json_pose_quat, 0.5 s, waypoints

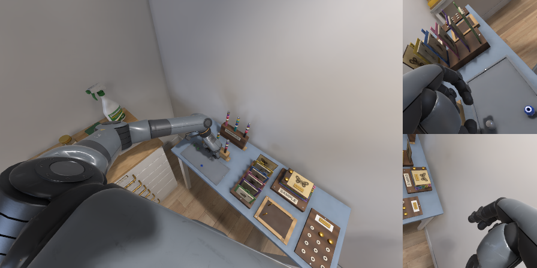R 254 -681 1362, -26 -12 -96, 93 24 -28, 96, tips 17 -13 122, 29 106 123, 6 107 125, -18 107 121. L 500 118 865, 1 0 -100, 25 97 1, 10, tips 17 -28 107, 26 -65 109, 6 -44 75, -13 -40 66. Base. Head 22 53. Camera 119 28 1560, 56 22 -80, 37 -93 0
{"right": {"position": [0.254, -0.681, 1.362], "rotation": [0.066, -0.605, -0.783, 0.126], "gripper": 0.096, "thumb": [0.017, -0.013, 0.122], "index": [0.029, 0.106, 0.123], "middle": [0.006, 0.107, 0.125], "ring": [-0.018, 0.107, 0.121]}, "left": {"position": [0.500, 0.118, 0.865], "rotation": [0.005, 0.124, 0.992, 0.002], "gripper": 0.010, "thumb": [0.017, -0.028, 0.107], "index": [0.026, -0.065, 0.109], "middle": [0.006, -0.044, 0.075], "ring": [-0.013, -0.040, 0.066]}, "base": [0.000, 0.000, 0.000], "head": [0.381, 0.923]}

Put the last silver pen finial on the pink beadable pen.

{"right": {"position": [0.253, -0.681, 1.362], "index": [0.029, 0.106, 0.124]}, "left": {"position": [0.499, 0.119, 0.802], "rotation": [0.006, 0.143, 0.990, 0.003]}, "head": [0.380, 0.922]}
